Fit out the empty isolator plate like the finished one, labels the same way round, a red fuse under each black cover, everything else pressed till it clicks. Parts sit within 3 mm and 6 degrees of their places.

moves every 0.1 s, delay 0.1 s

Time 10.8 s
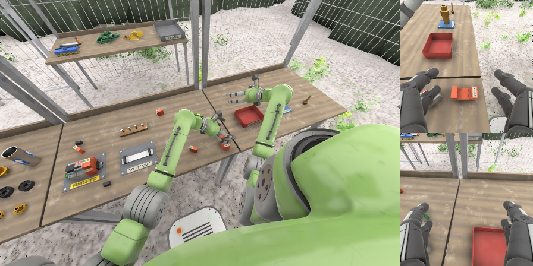C554 R554624409464558573590500544126t518426647i518574647m482574647r482426647e550623299 L529638357575562524531500405097t518556646i518443647m482443647r482557647e457610269 E478555

hold
E501500
E516500
E543499
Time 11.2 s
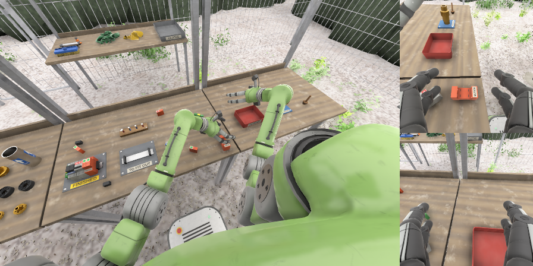C554 R555624409465558574590500543126t518426647i518574647m482574647r482426647e551623299 L530638357575561523530500405097t518556646i518443647m482443647r482557647e457610270 E479555

E570498
E582498
E570498
hold
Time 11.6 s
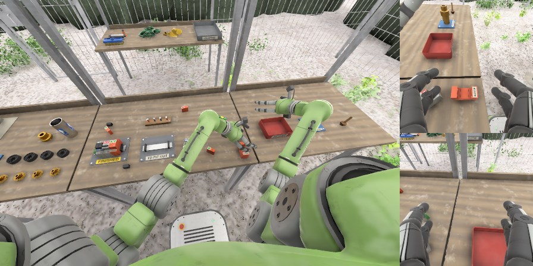C554 R602624384488558581599500515126t518426647i518574647m482574647r482426647e566623280 L563638341579562501501500400097t518556646i518443647m482443647r482557647e468610279 E496555

hold
hold
hold
hold
hold
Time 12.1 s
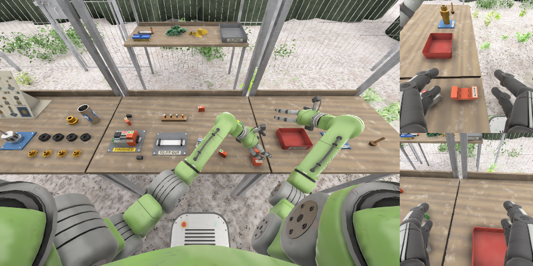C554 R612624376493558582600500508126t518426647i518574647m482574647r482426647e569623275 L570638336579562495494500400097t518556646i518443647m482443647r482557647e471610281 E500554

hold
L500507499
L501517499
L502527500
L503531501
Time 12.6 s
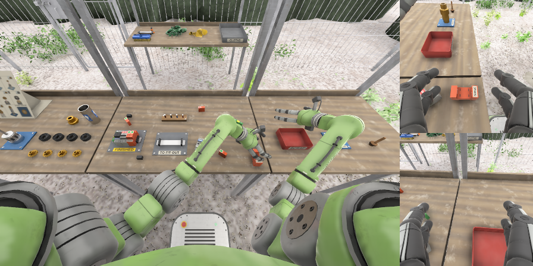C554 R612624376494558582600500508126t518426647i518574647m482574647r482426647e569623275 L571642336579562495494500400097t518556646i518443647m482443647r482557647e471611281 E500554

L502528501
L501521500
L500511499
hold
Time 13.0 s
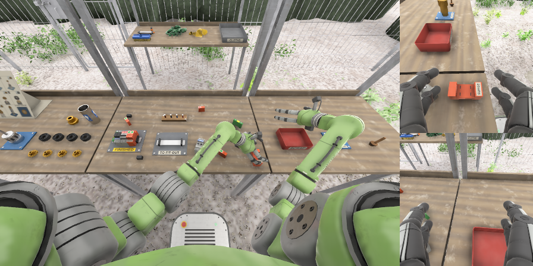C554 R612624376494558582600500508126t518426647i518574647m482574647r482426647e569623275 L572653337579562495494499400097t518556646i518443647m482443647r482557647e472614281 E500554

hold
hold
L499508499t500498501i500502500m500502500r500498500
L499517500500499500500t500493501i500509501m500509501r500491501
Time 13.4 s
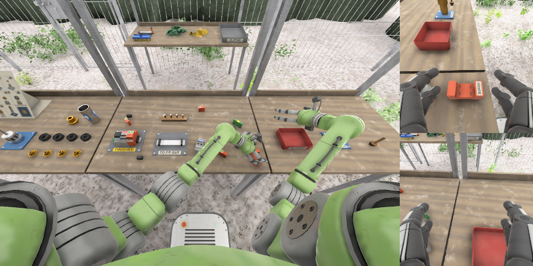C554 R612624376494558582600500508126t518426647i518574647m482574647r482426647e569623275 L572654337579561495494500400097t518556646i518443647m482443647r482557647e472614281 E500554

L500526500t500499500i500501500m500501500r500499500
L500529499501499500500t500492500i500511500m500511500r500489500
L500528499501499500500t500503499i500497499m500497499r500503499
L499521499
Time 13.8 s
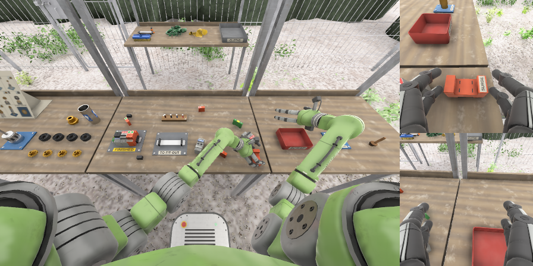C554 R612624376494558582600500508126t518426647i518574647m482574647r482426647e569623275 L572664337579562496495500400088t518552647i518448647m482448647r482552647e472617281 E500554

L499512499
hold
hold
Lt500495500i500503500m500503500r500497500
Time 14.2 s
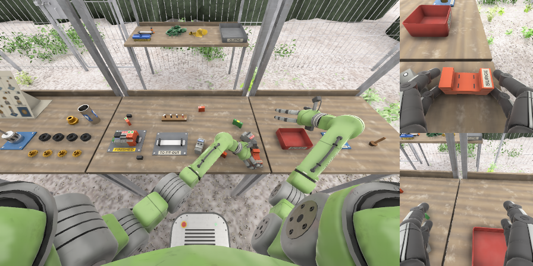C554 R612624376494558582600500508126t518426647i518574647m482574647r482426647e569623275 L572670337579562497495500400093t518555646i518446646m482446646r482554647e473619282 E500554

Lt500489500i500509500m500509500r500491500
Lt500487500i500512500m500512500r500488500
Lt500497500i500507500m500507500r500493500
Lt500481498i500531496m500531496r500470496
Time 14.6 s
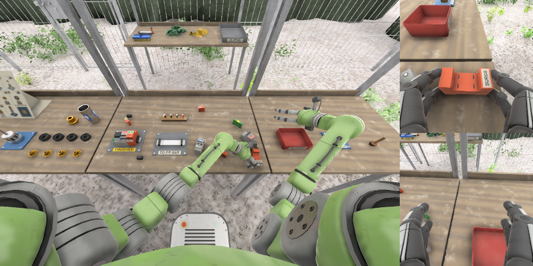C554 R612624376493558582600500508126t518426647i518574647m482574647r482426647e569623275 L572670337579562497495500400081t518548646i518451646m482451646r482548646e473619282 E500554

Lt500461491i500557482m500557482r500445482
L499497499t500448482i500569467m500569467r500431467
L499488499i500568468m500568468
L499478499
L499473498t500450483r500432468
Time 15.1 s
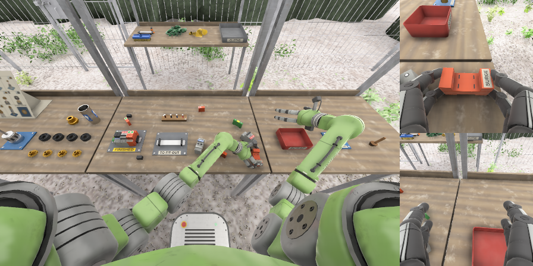C554 R612624376493558582600500508126t518426647i518574647m482574647r482426647e569623275 L572668337579562497495500400076t518546646i518454646m482454646r482546646e472618281 E500554

L499473498
L499482499
hold
hold
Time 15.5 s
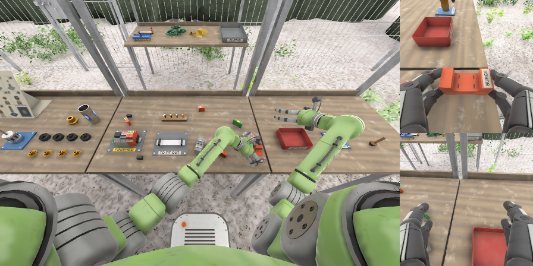C554 R612624376493557582600500508126t518426647i518574647m482574647r482426647e569623275 L572659337579562497495501400076t518546646i518454646m482454646r482546646e472616281 E500554

hold
L499498499
L499496499
L496488500
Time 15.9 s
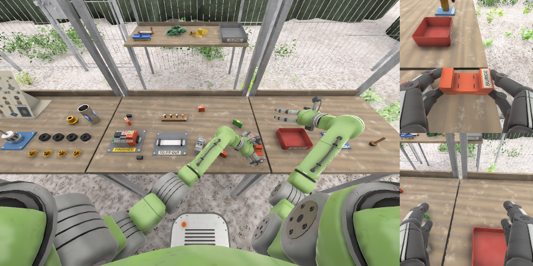C554 R612624376493558582600500508126t518426647i518574647m482574647r482426647e569623275 L572659337579562497495500400076t518546646i518454646m482454646r482546646e472616281 E500554

L491480501
L474478505
L456483509500499500500
L442490512
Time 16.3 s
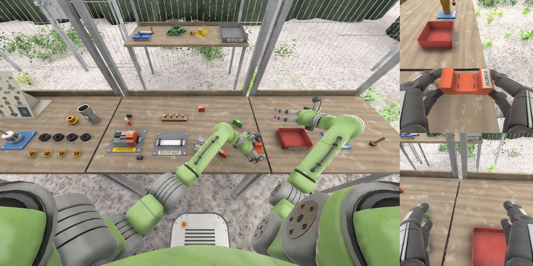C554 R612624376493558582600500508126t518426647i518574647m482574647r482426647e568623275 L568652338579562497496500400076t518546646i518454646m482454646r482546646e469615280 E500554

L436496513
L433499514
L433500514500500500500
L433500514
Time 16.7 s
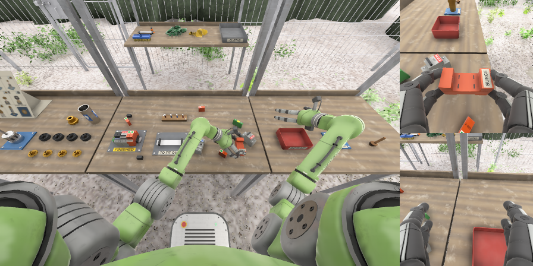C554 R612624376493557582600500508126t518426647i518574647m482574647r482426647e569623275 L540650345579562498497501400076t518546646i518454646m482454646r482546646e456616276 E500554

L433500514500499500500
L433501514
L433500515
L433500515500500500500
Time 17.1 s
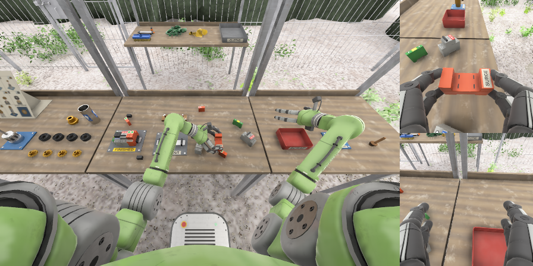C554 R613624376493557582600500508126t518426647i518574647m482574647r482426647e569623275 L516650351579561499498501400076t518546646i518454646m482454646r482546646e450615276 E500554

L433500515
L433500514
L433500514500499500500
L434502514
